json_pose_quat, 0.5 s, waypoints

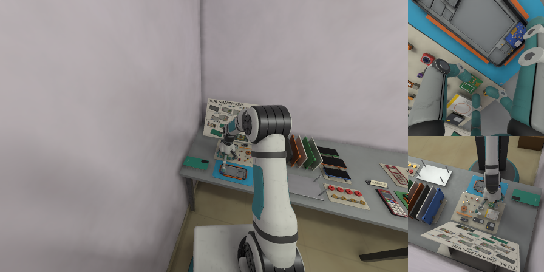R 606 15 20, 0 0 -100, 55 84 0, 38, tips 0 -27 133, 113 -37 129, 16 22 132, -16 22 132, -113 -37 129. Base. Camera 25 184 780, 73 -2 -69, -3 -100 0
{"arm": {"position": [0.606, 0.015, 0.020], "rotation": [0.002, -0.287, -0.958, -0.001], "gripper": 0.038, "thumb": [0.000, -0.027, 0.133], "index": [0.113, -0.037, 0.129], "middle": [0.016, 0.022, 0.132], "ring": [-0.016, 0.022, 0.132], "little": [-0.113, -0.037, 0.129]}, "base": [0.000, 0.000, 0.000]}

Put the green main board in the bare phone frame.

{"arm": {"position": [0.617, 0.013, 0.020], "rotation": [0.002, -0.150, -0.989, 0.000], "index": [0.112, -0.037, 0.129], "little": [-0.112, -0.037, 0.129]}}
